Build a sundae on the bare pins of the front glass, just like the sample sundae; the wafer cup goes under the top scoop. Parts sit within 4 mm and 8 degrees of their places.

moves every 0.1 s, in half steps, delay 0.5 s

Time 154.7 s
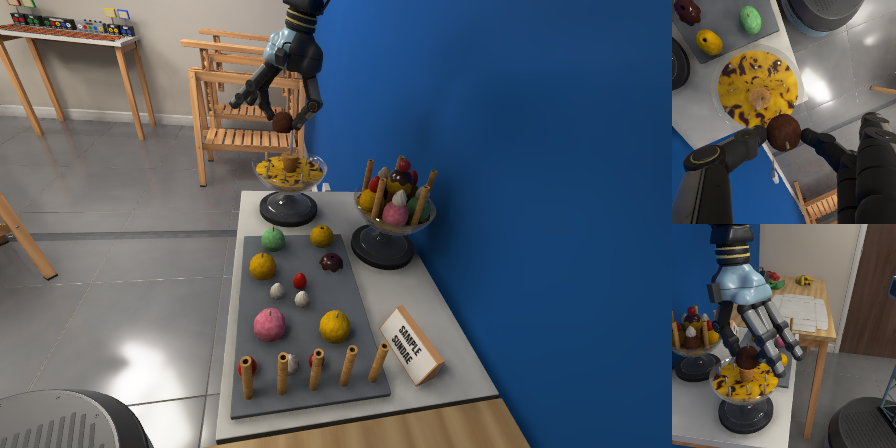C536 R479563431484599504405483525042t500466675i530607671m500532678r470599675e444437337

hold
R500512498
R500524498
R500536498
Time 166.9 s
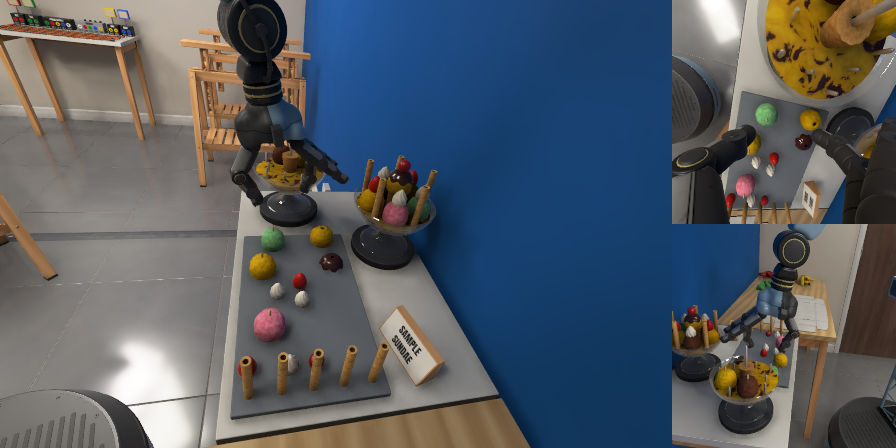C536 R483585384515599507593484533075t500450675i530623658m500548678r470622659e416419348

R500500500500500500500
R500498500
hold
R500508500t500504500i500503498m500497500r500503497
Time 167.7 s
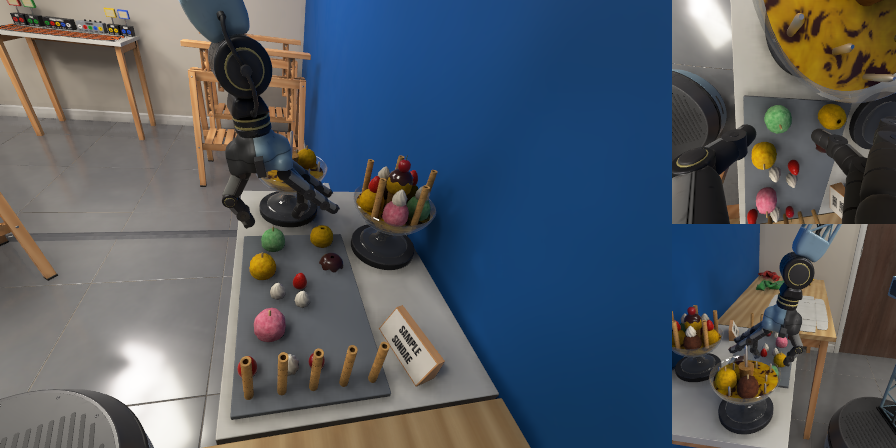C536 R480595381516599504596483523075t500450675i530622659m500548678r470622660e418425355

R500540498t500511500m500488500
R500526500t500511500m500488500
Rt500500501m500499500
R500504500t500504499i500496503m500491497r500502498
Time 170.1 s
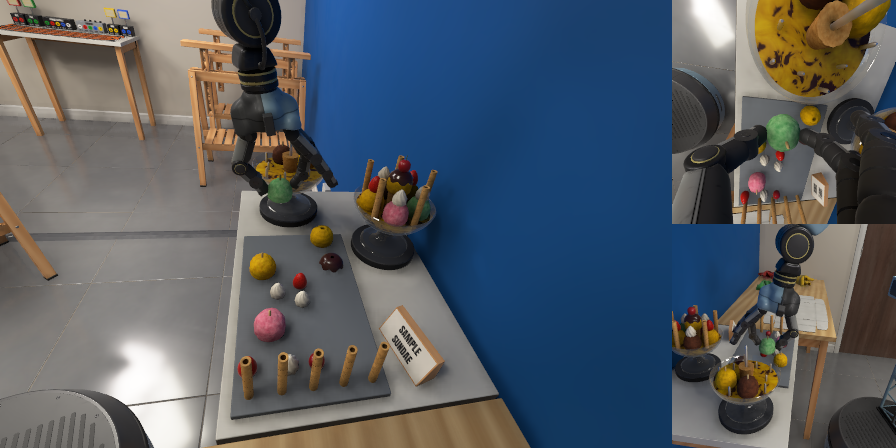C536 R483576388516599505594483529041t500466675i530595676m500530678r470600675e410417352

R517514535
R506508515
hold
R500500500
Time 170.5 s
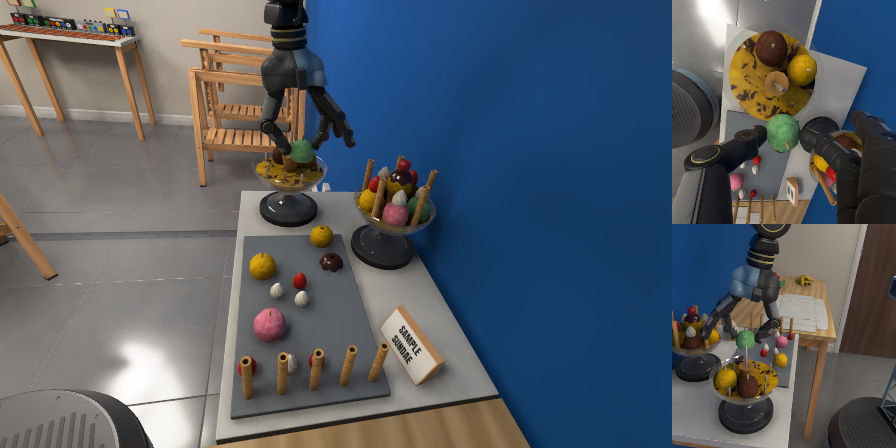C536 R491565406515599506592484535041t500466675i530595676m500530678r470598675e408419356

hold
hold
R502512498
R504524499
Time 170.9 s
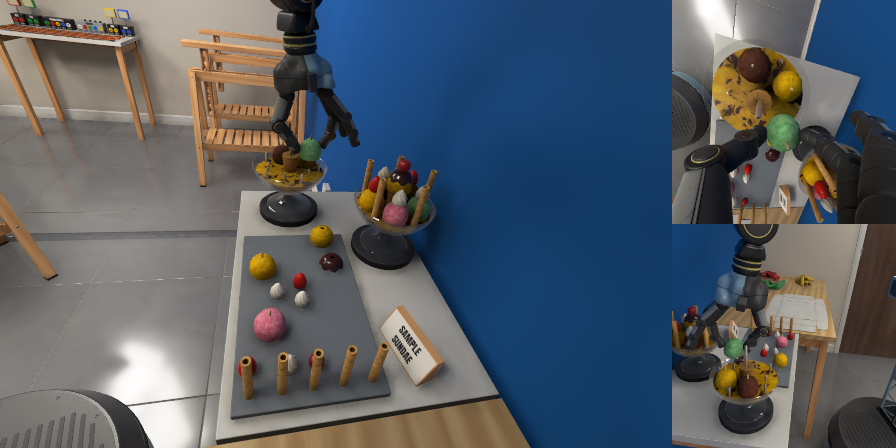C536 R495568415515599506592484536041t500466675i530595676m500530678r470596676e411425362

R504538499
R502540500
R500538498
R500532498
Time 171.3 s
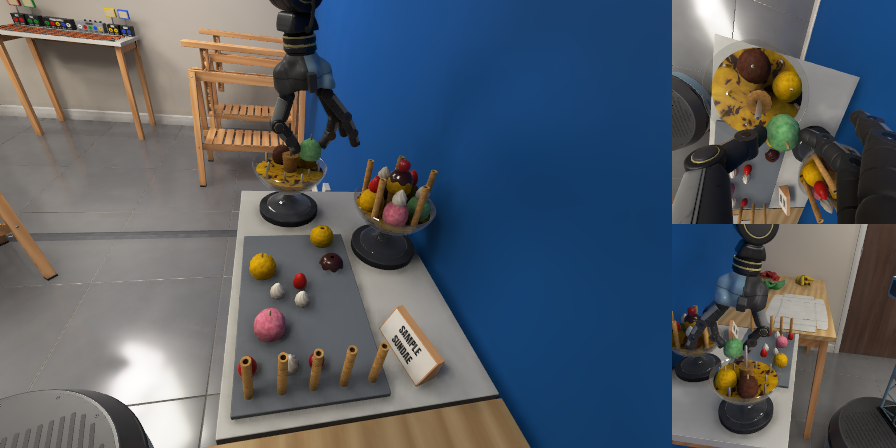C536 R495568415515599506592484536041t500466675i530595676m500530678r470596676e411425362

R500528500
R500522500
R500514500
hold
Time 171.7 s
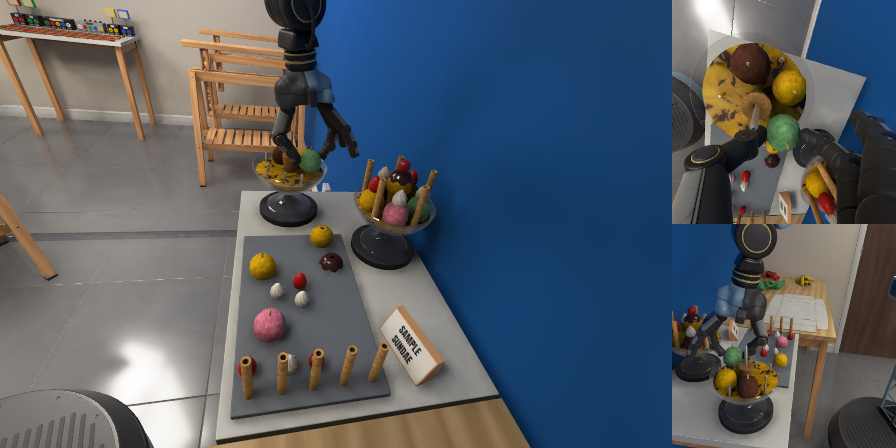C536 R495575414515599506592484536041t500466675i530595676m500530678r470596676e413428364

hold
hold
Rt500508498m500488497
R500502498t500501500m500499500
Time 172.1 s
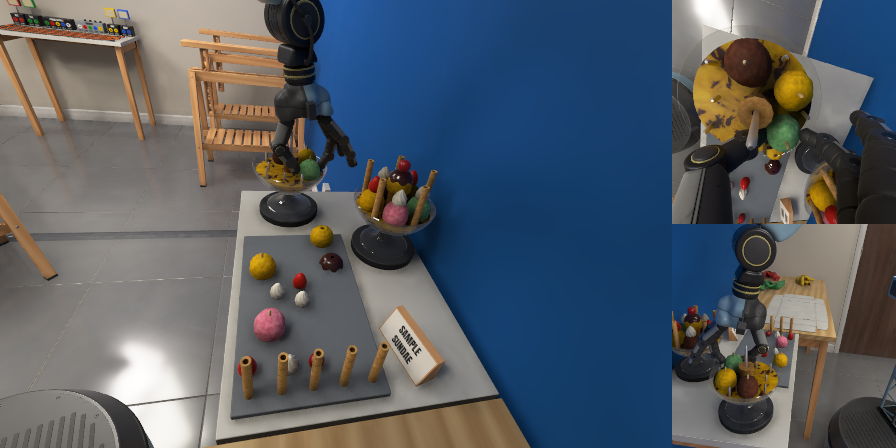C536 R495581415515599506592484536041t500466676i530595676m500530678r470596676e415431365

R500500498t500499500m500501500
R502496498
R500486498t500499500m500501500
R499472496t500499500
R485462482t500495500i500502499m500505500r500502499
R469462461500502500500t500492500i500515492m500509500r500515492
R450474428500504500500t500489500i500517491m500512500r500517491
R440486402500508500500t500488500i500517490m500512500r500516490
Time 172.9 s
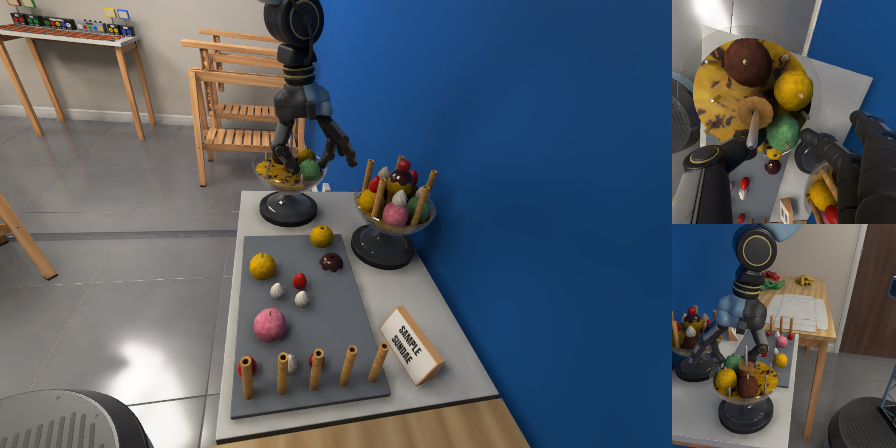C536 R495580414515599506592484536044t500464676i530595676m500532678r470596676e415431365

R441502380500510500500i500515489m500509500r500515489
R448512373500512502500i500513490r500512490
R461522369500514502500i500510492r500510492
R473528369498516502500
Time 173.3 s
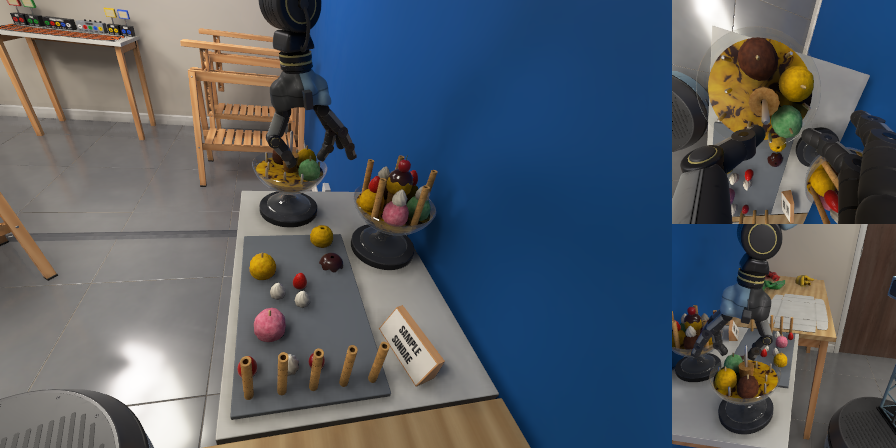C536 R494575412515599506592484536048t500462676i530595676m500534678r470596675e412425361

R485532366498516502500i500503498
R498534366498516502500r500501499
R509536368500516502500
R519538373500514500500e554508449
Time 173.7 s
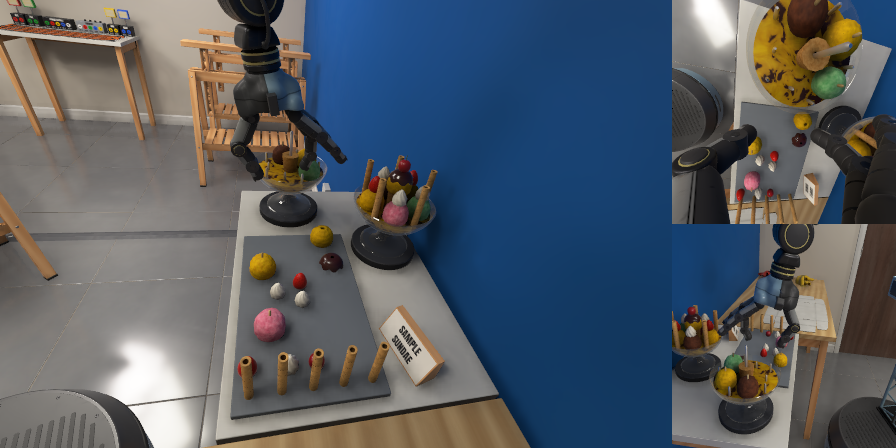C536 R481573389516598506594483530074t500450676i530618662m500547678r470619662e406415351

R528542381500512500500e559518458
R534544390498508500500e562526465
R536546408498506500500e564530465
R533542430500504500500e560530462
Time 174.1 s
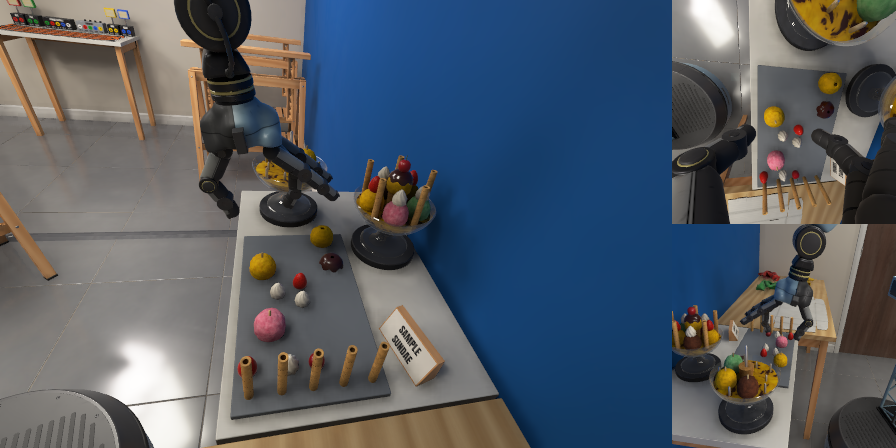C536 R478579362517599503597483519075t500450676i530625657m500548678r470624657e411411340

R522534459e545524472
R511526479e531518484
R505514495e515510494
Re506504499
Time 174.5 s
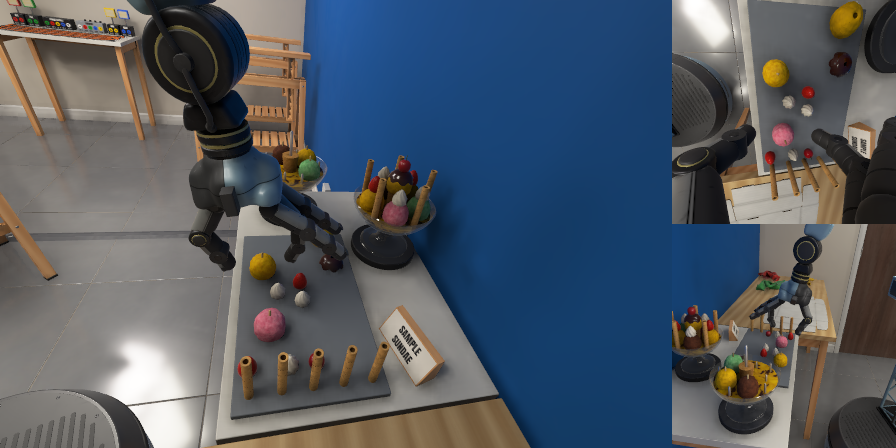C536 R482586341517599503598483512075t500450676i530625657m500548678r470624657e423414330

hold
hold
hold
R500516500t500503500m500497500
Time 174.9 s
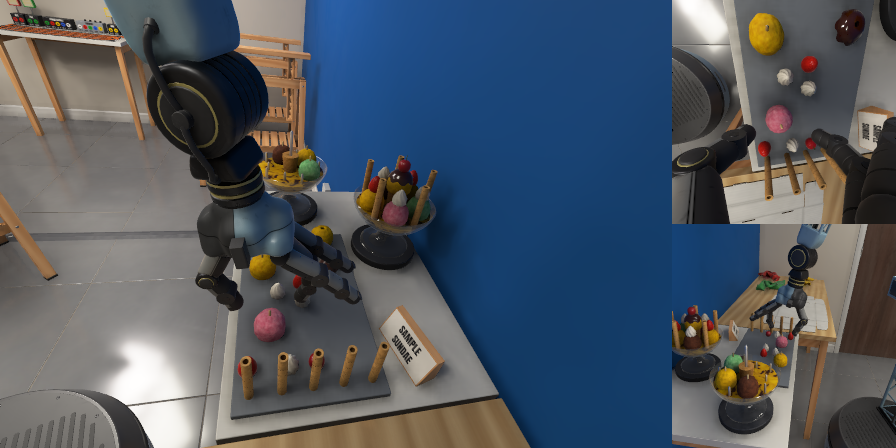C536 R487595328516599502598483509075t500450676i530625657m500548678r470624657e432419324

R500530500t500507500m500493500
R500546500t500510500m500490500
R500550502t500512500m500489500
R498546502t500512500m500488500
R500534500t500512500m500488500
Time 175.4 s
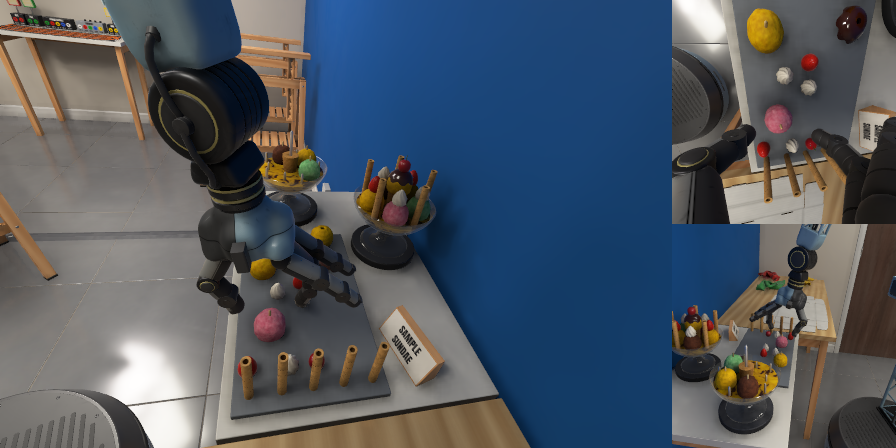C536 R488596328517599502598483509075t500450676i530625657m500548678r470624657e433420324

R500518500500500500500t500512500m500488500
Rt500501500m500499500
Rt500505498i500498502m500490497r500496503
Rt500510496i500494505m500480493r500493506
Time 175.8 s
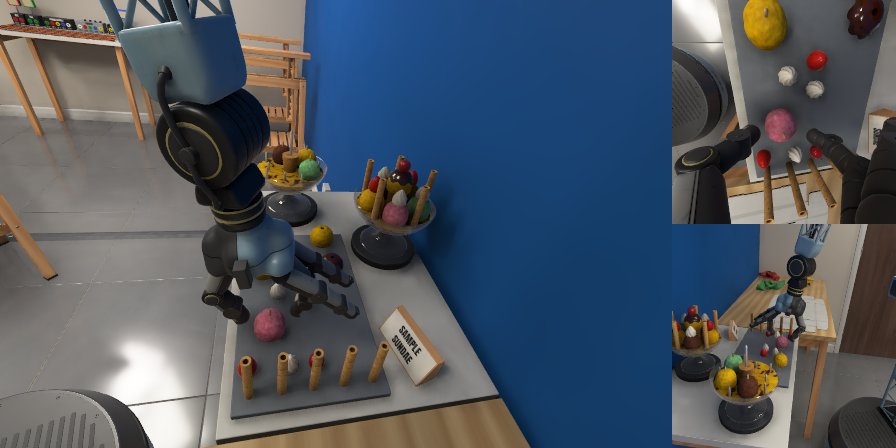C536 R488604328517599502598483509059t500457676i530625657m500540678r470624657e440425323

Rt500514496i500491508m500476492r500492506
R500502500t500514496i500491507r500492506
Rt500515496i500492506m500476493r500492506
Ri500492506r500492505
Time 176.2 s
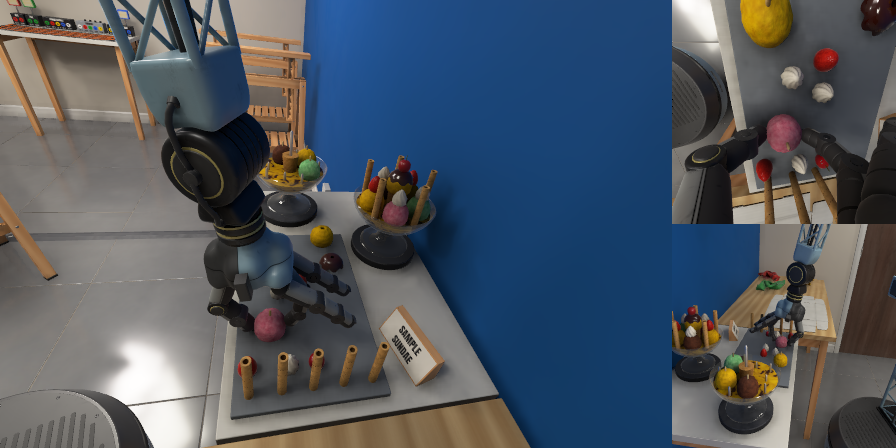C536 R487608328516599502598484509044t500466676i530625657m500533679r470624657e443429323

Ri500492505r500492505
R500496500i500492505r500492505
R500484500i500495503r500493504
R499468506i500494503r500493504
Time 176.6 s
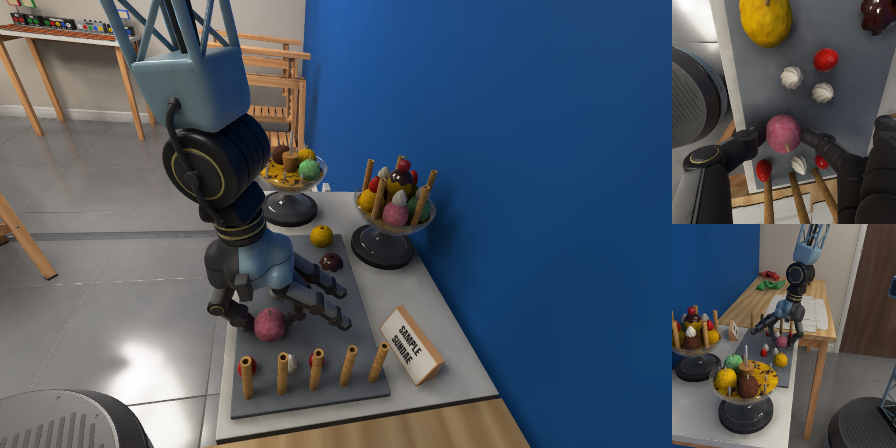C536 R488608328516599502598484509043t500466675i530617664m500532677r470616663e443429323

R500450516500502500500i500495503r500493504
R497440536500508500500
R496438556500514500500i500496502r500494503e428464562
R495440572500520500500e428470566
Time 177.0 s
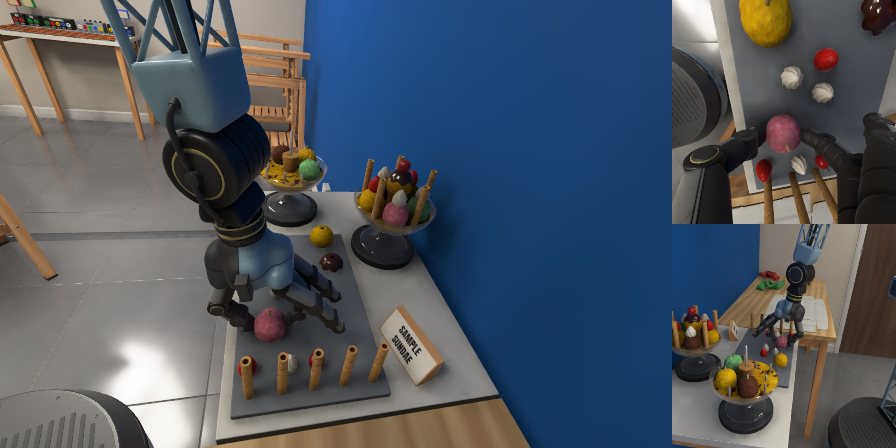C536 R488608328516599502598484509042t500466675i530607671m500531678r470607669e443429323

R495444578498526500500e430476566
R496448582498530500500i500498501r500498501e431482567
R494452584500532500500e436488561
R495454586500538500500e441492556
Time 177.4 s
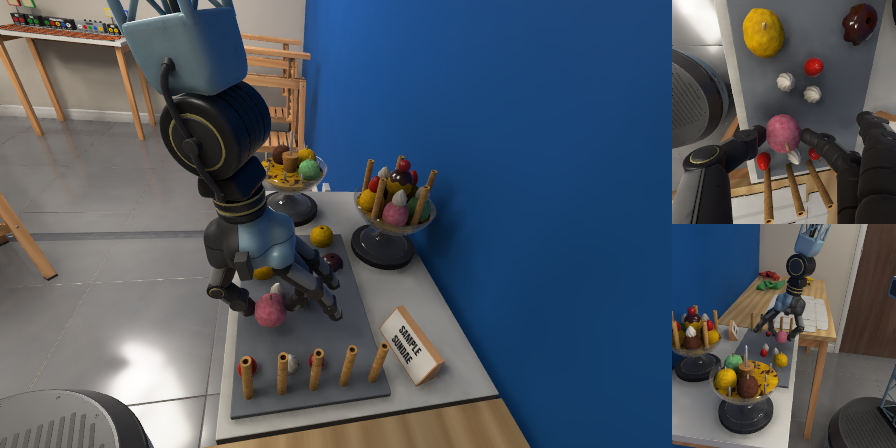C536 R488599331516599502598484507042t500466675i530601674m500531678r470599674e435423327

R495456588500542500500e449496547
R494458592500544500500e453500544
R494458594500544500500e452504550
R496458596500546500500e451510559
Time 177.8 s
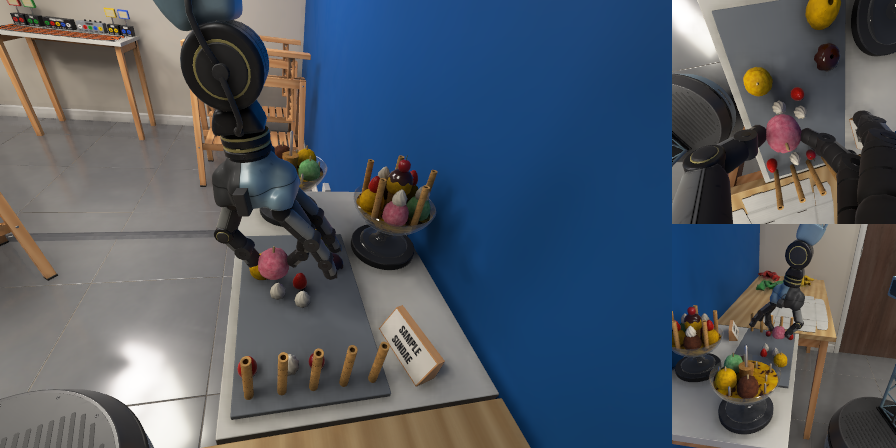C536 R487589344517599499598483493042t500466675i530598675m500531678r470596675e421417340

R494458608500548500500e450518567
R493458618500546500500
R492460620500540500500
R491468614500532500500
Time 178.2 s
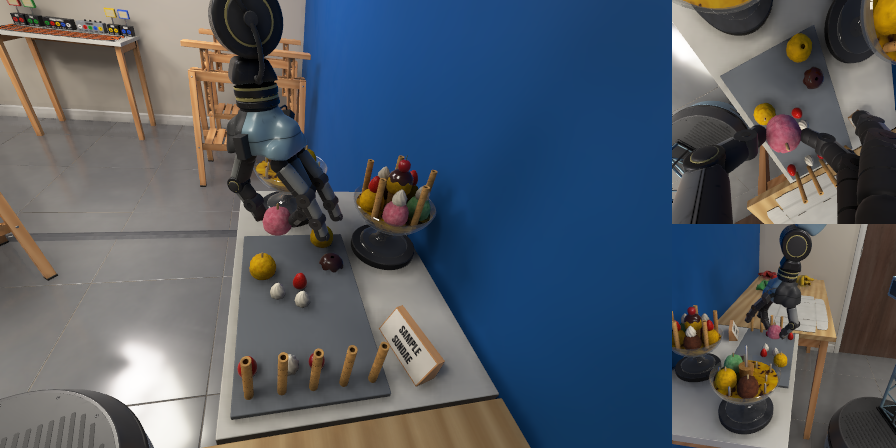C536 R485579364515599494592484464042t500466675i530597676m500531678r470595676e410416350

R494482598500522500500
R495496578500512500500
R499510548
R500516524502502498500
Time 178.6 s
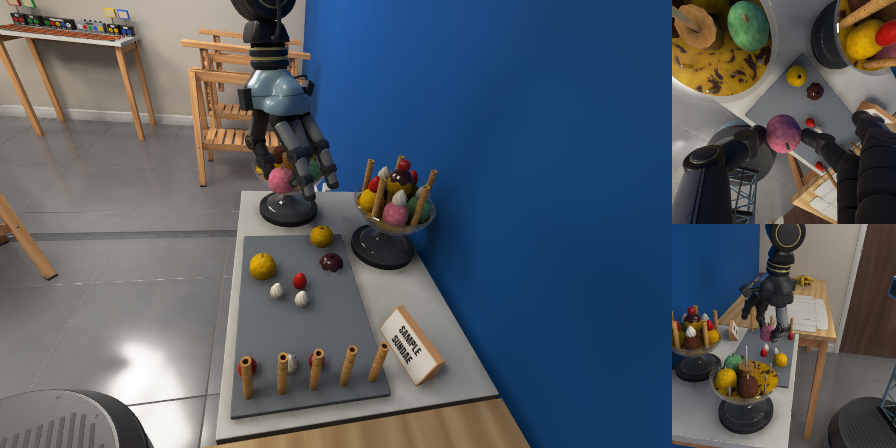C536 R484570385512599489575484436042t500466675i530597676m500531678r470595676e400419362

R501512506
hold
hold
hold
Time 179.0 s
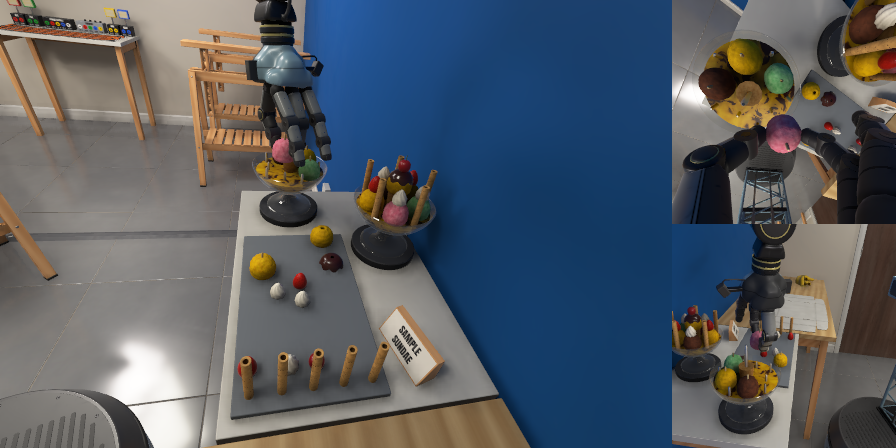C536 R483566405510599487563483424042t500466675i530597676m500531678r470595676e395426373

R500512498
R499526496
R499538496
R500540498
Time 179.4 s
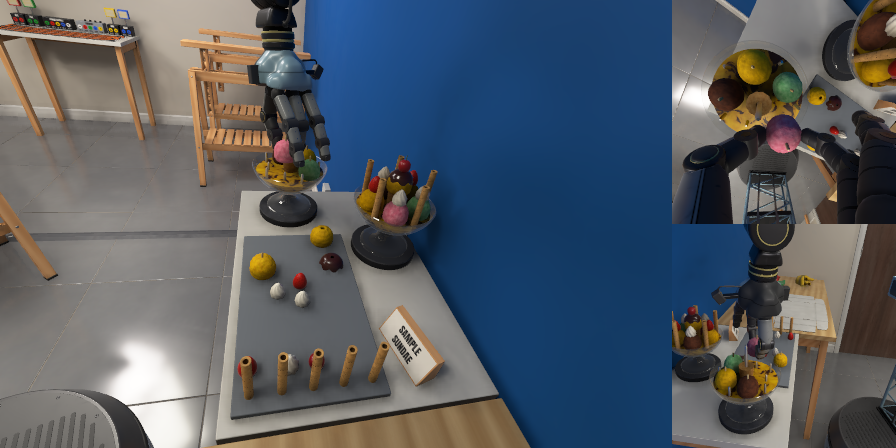C536 R483569408511599487562483424042t500466675i530597676m500531678r470595676e396428375

R500538498
R500532498
R500526498
R498522498
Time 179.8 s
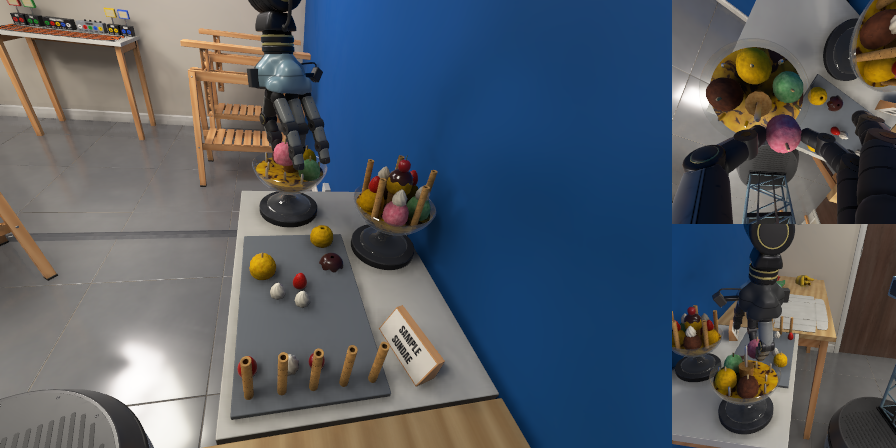C536 R483571408511599487562483424042t500466675i530597676m500531678r470595676e396429375

R500514500
hold
hold
Rt500511498i500499500m500482495
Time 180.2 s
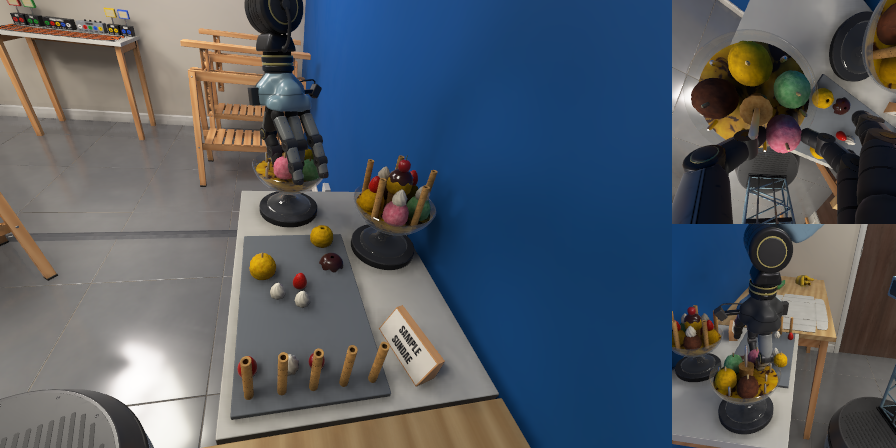C536 R483578408511599487562483424042t500466675i530597676m500531678r470595676e399432378

R500500500t500504500i500499500m500494499
R500498500t500499500i500501500m500500501
R500494500i500501500m500501500
R500482498t500499500
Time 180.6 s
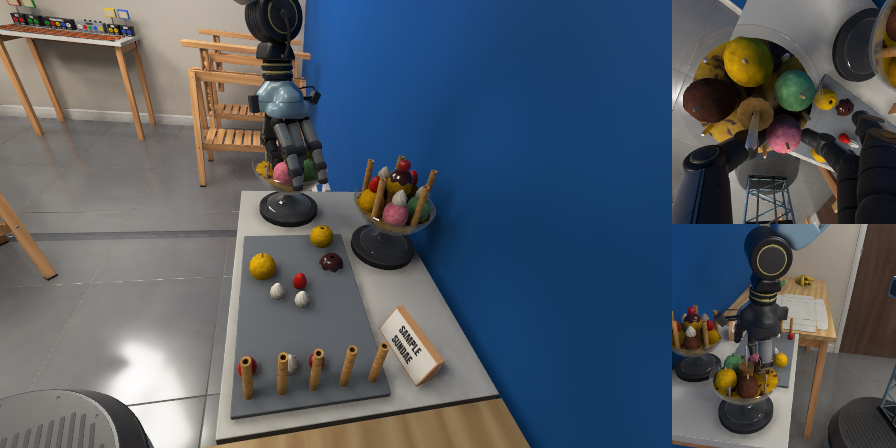C536 R483581407511599487562483424042t500466675i530597676m500532678r470595676e400434379

R499470496m500500499
R488460482498500502500t500497500m500503500
R475460462495500503500t500493500i500509495m500507500r500510495
R464480428491500505500t500490500i500515491m500511500r500517491
R462506399489500506500t500488500i500516490m500512500r500517491
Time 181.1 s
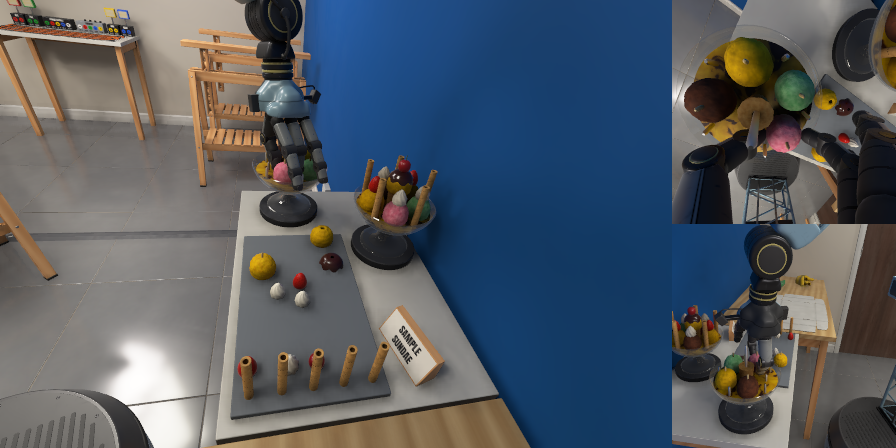C536 R483581408511599487562484424046t500464676i530598676m500533678r470595676e399434378

R471534380485498508500t500490500i500515490m500510500r500516489
R488548377480498509500i500513490r500514489
R503560381480500511500i500510491r500512491
R516564393482500510500i500506495
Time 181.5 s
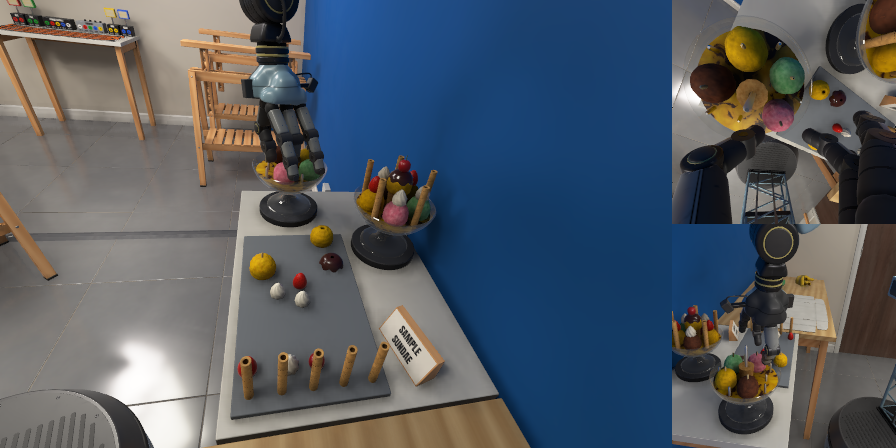C536 R479573402510599486563483424052t500461676i530601674m500537678r470599674e396428375

R523566412487500506500
R521558438492500503500
R515546466i500504496
R508532485
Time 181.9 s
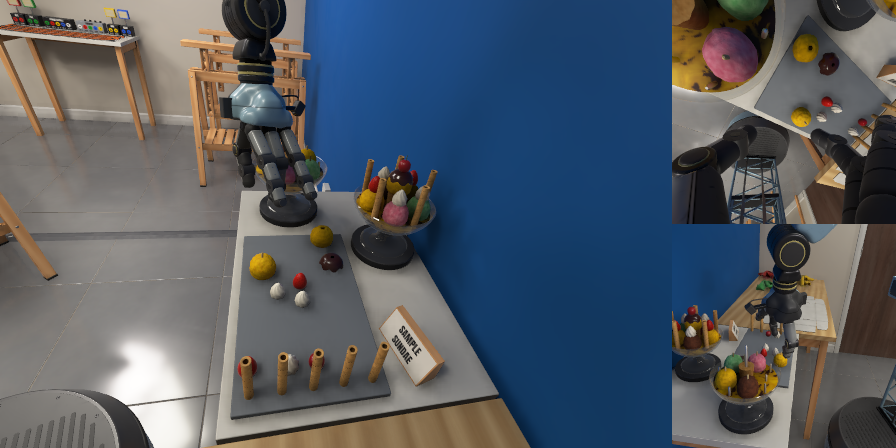C536 R474579382505597477564479426073t500451676i530618663m500547678r470616663e397426372

R503516494500500500500
Ri500504496
Ri500503497r500500499
hold
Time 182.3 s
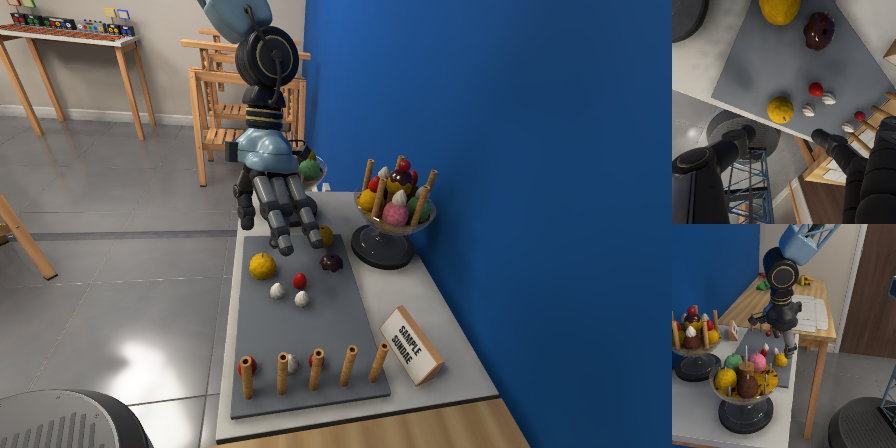C536 R478591364500595468565476428075t500450676i530622659m500548678r470624657e407434375

Rr500501499
R500508500t500504500m500497500
R500522500t500507500m500493500
R500538498t500510500m500490500
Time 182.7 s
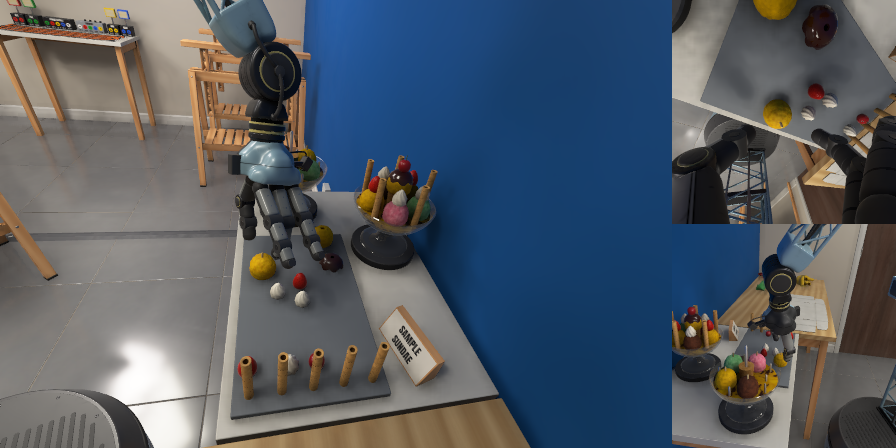C536 R479596361500595468565476428075t500450676i530621660m500548678r470624657e410437376

R500548498t500512500m500488500
R500548498t500512500m500488500
R500538498t500512500m500488500
R500526500t500512500m500488500
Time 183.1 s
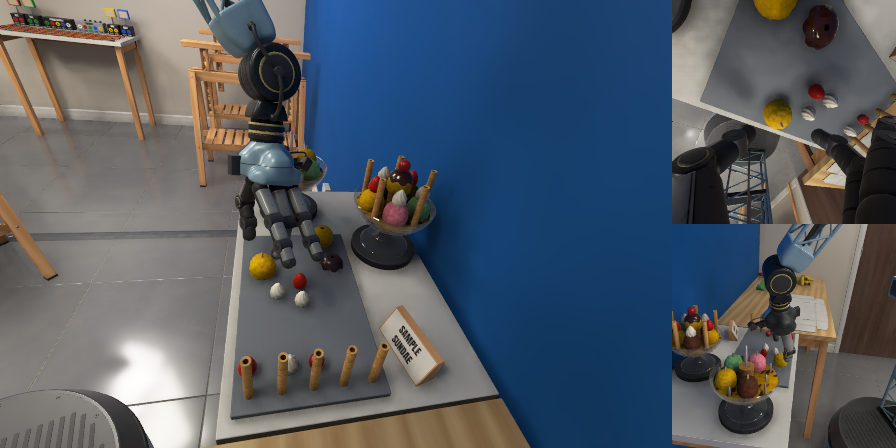C536 R479597361500595468565476428073t500451676i530620661m500547678r470625656e410437376

Rt500501500m500499500
Rt500504498i500502498m500490497r500496504
R500506498t500510496i500498501m500480493r500493506
Rt500514496i500495504m500475492r500493506
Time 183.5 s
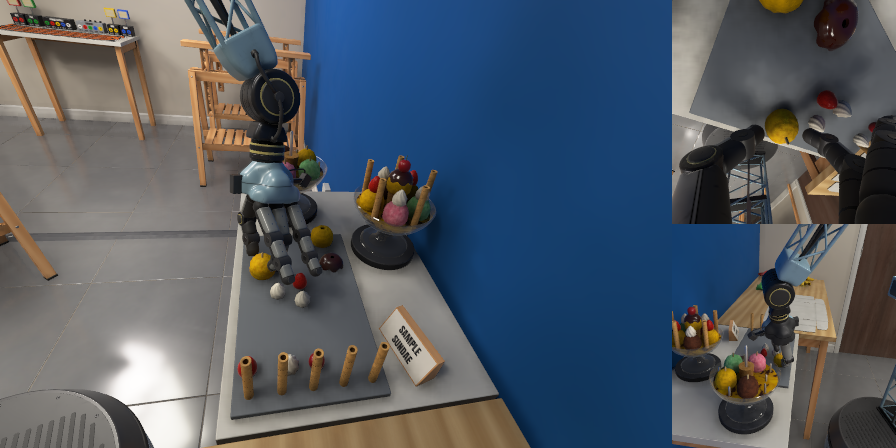C536 R479606361500595468565475428048t500463676i530620661m500534678r470625657e414443379

Ri500493505r500492506
Ri500495504r500492506
Rt500514496i500497502r500492506
Rr500492505
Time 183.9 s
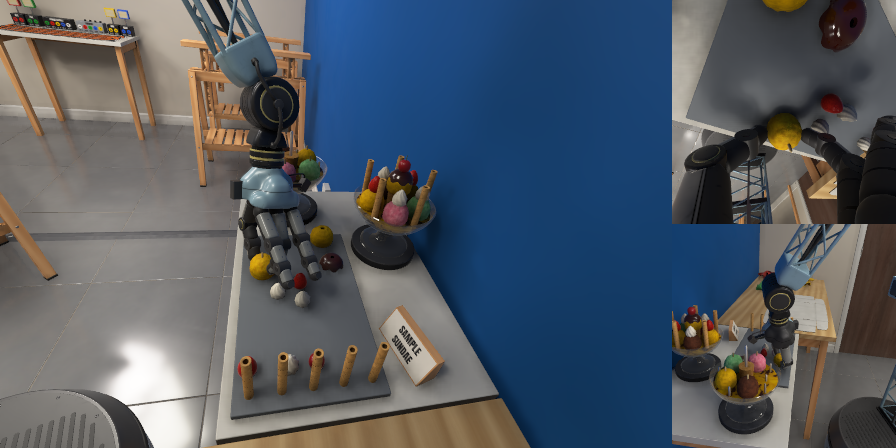C536 R479608361500595468565475428042t500466676i530620661m500532678r470624658e415445379

R500502498i500500499r500492505
R498490498i500501499r500492505
R498476502r500492505
R492452511r500492504
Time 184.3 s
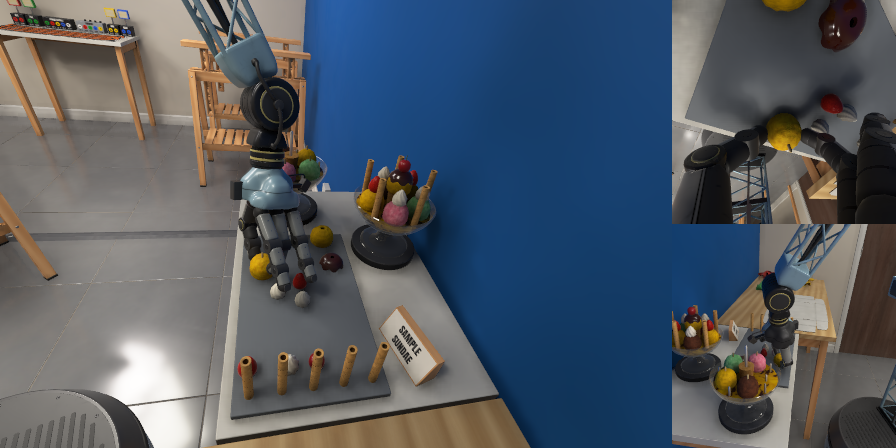C536 R479608361500595468565475428041t500467675i530608670m500531677r470614666e415446379

R484434526
R472418552
R462410577r500496501
R461410599
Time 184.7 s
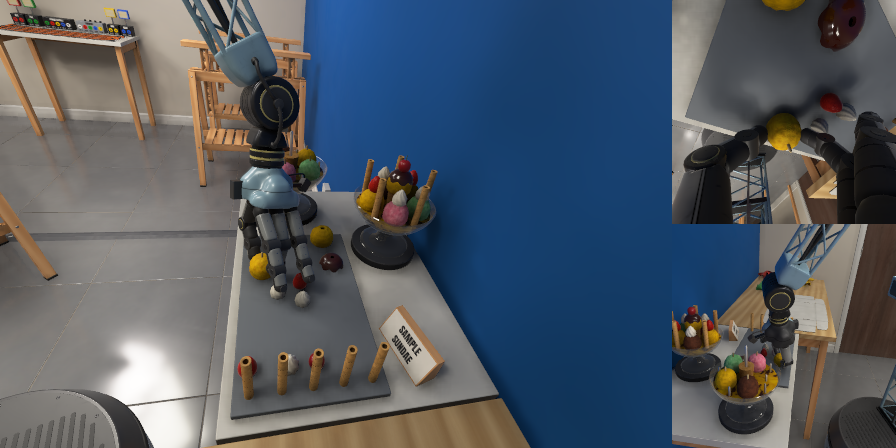C536 R479607361500595468565475428040t500467675i530604673m500531677r470605672e415445379

R468414610
R478420618
R486426623
R496434625
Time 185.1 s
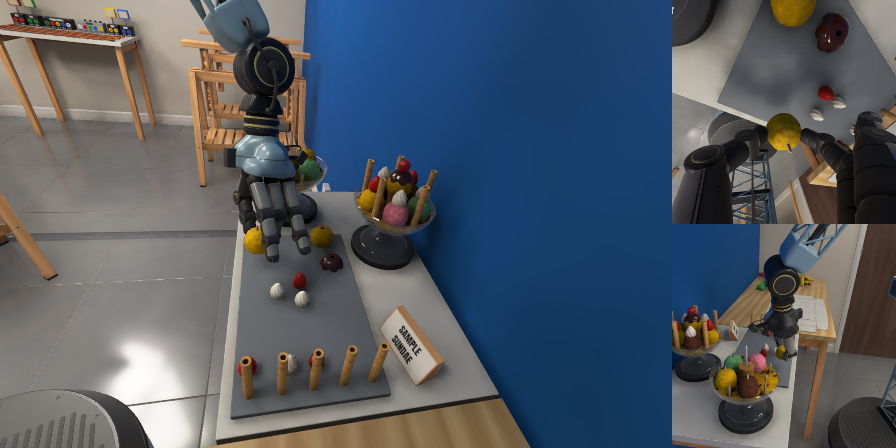C536 R475593368500595468565476428040t500467675i530603673m500531677r470598675e407437377

R505444620
R515464605
R518484586
R514506555
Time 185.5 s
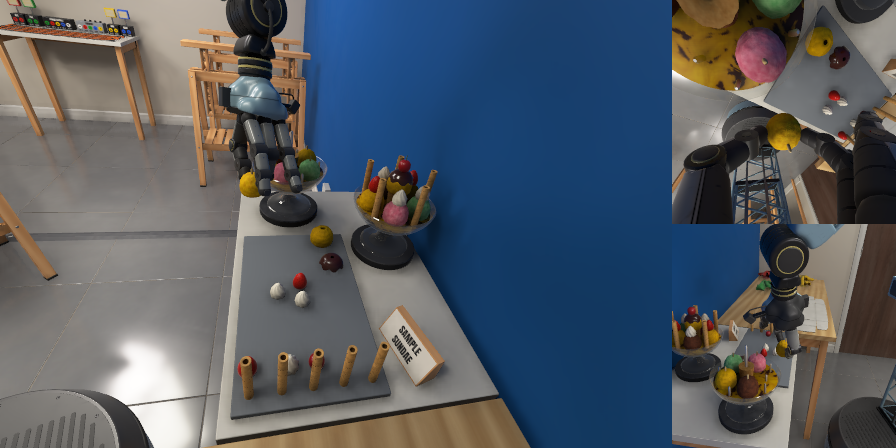C536 R469576391501595468565475428040t500467675i530603673m500531677r470594676e393430378

R508516527
R505514507
hold
hold
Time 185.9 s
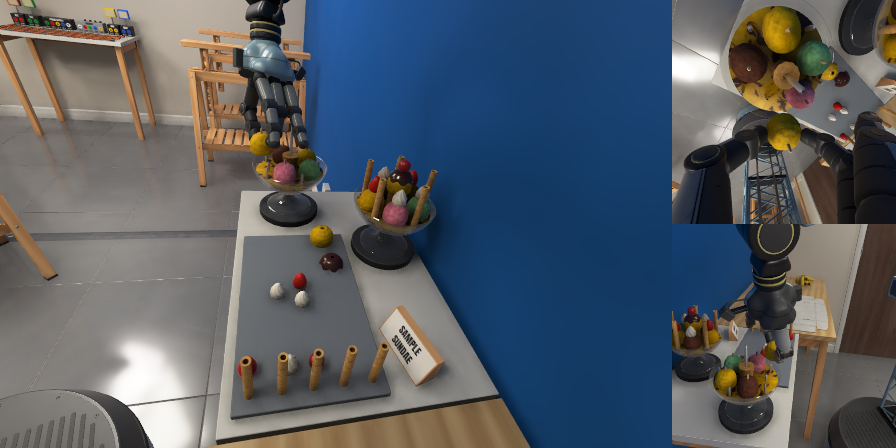C536 R470566411500595467565475429040t500467675i530603673m500531677r470594676e390434383

hold
hold
hold
R498508500
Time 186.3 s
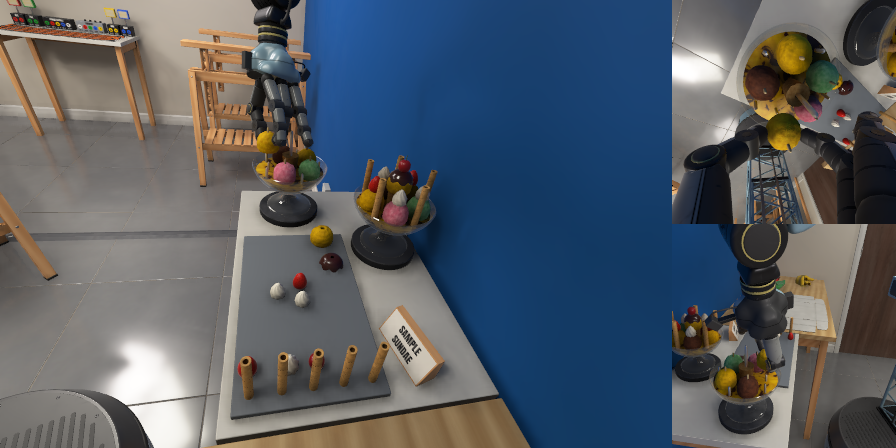C536 R472568419500595467565475428040t500467675i530603673m500531677r470594676e392439386

R498520500
R498532500
R500538500
R500532500
R500526500
R500520500
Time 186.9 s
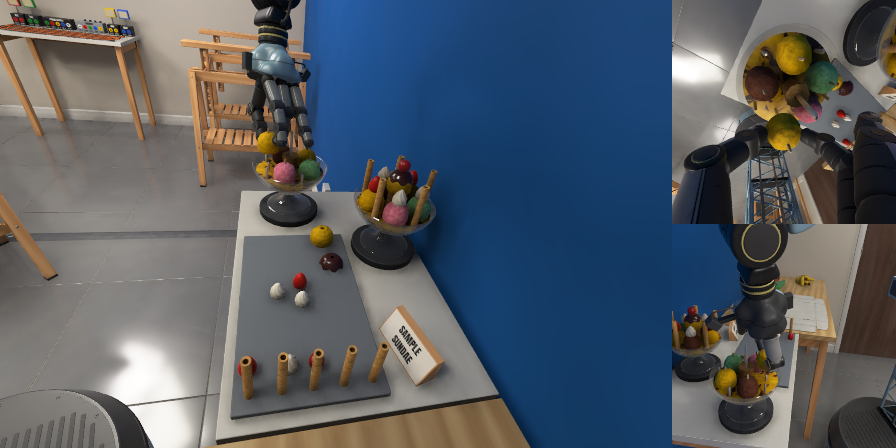C536 R472569419500595468565476428040t500467675i530603673m500531677r470594676e392439386

R500516500
R500508500
hold
hold
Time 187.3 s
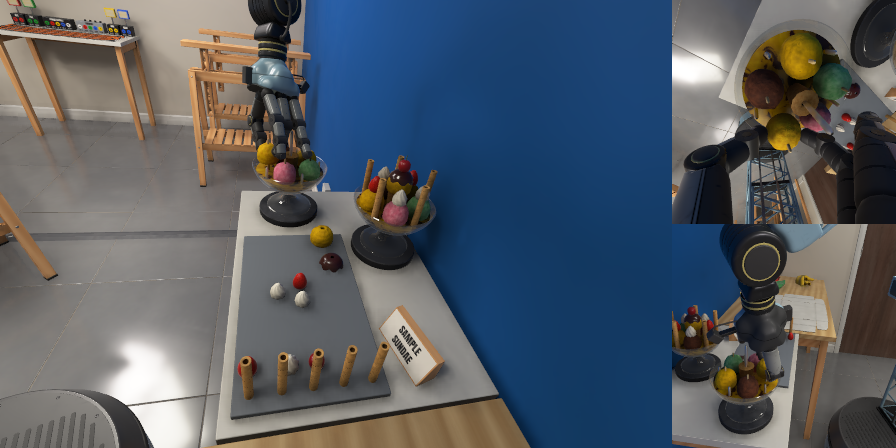C536 R472576419500595468565475428040t500467675i530603673m500531677r470594676e394443389

Rt500511498i500504498m500482495
R500498500t500504499i500501499m500494498
R500496500t500499500i500501500m500501500
R500492500i500499501
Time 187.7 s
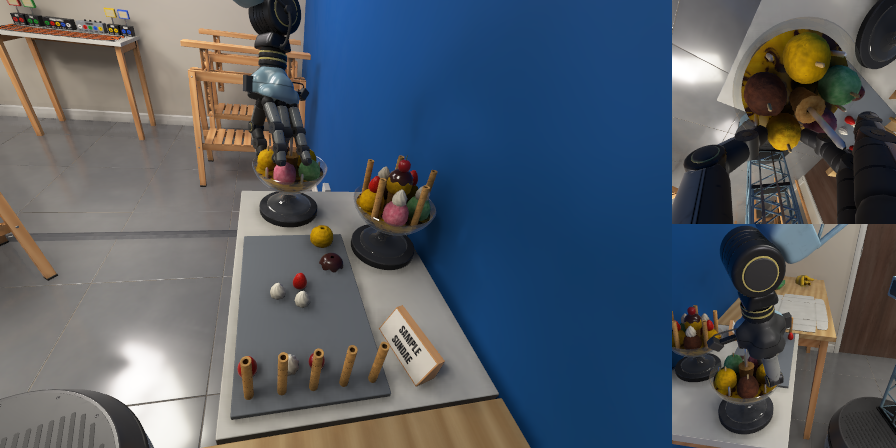C536 R472579419500595468565475428040t500467675i530603673m500531677r470594676e394444390

R500482498500498500500t500499500m500501500
R499468496500492500500t500496500i500504497m500504500r500509496
R498452490504468499500t500493500i500512491m500507500r500516492
R495442479506440499500t500491501i500511492m500509501r500521488
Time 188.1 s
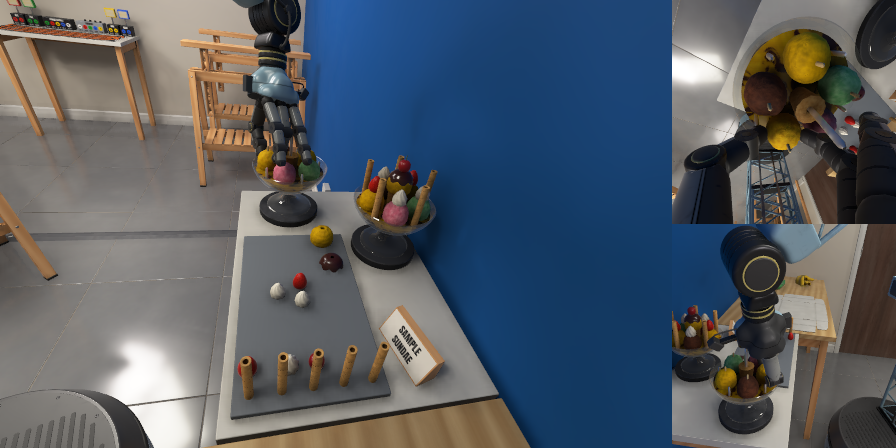C536 R472579419500595468565476428041t500466675i530604673m500531678r470594676e394444389

R494448471508416499500i500514490r500519487
R495464465508406499500i500511491r500514490
R497480463508402501500t500498500i500509493r500510492
R499486464508404503500
